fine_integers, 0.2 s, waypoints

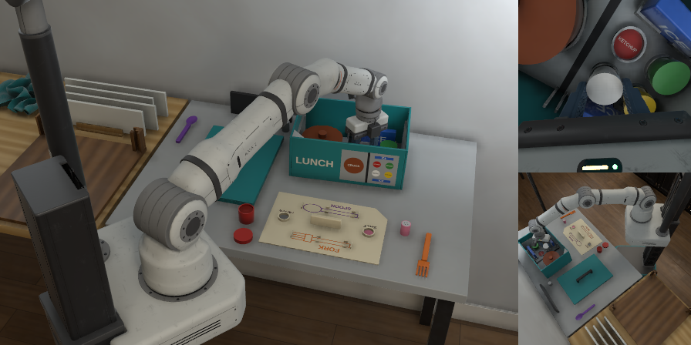R 758 223 58, 0 0 -100, 100 -10 0, 48. Base. Camera -305 -898 1177, 42 67 -62, 84 -54 -1
75750,22296,5811,-23271,-21100,48,4843,0,0,0

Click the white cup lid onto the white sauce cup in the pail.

75774,22300,5274,-23237,-21123,54,3883,-30,0,1
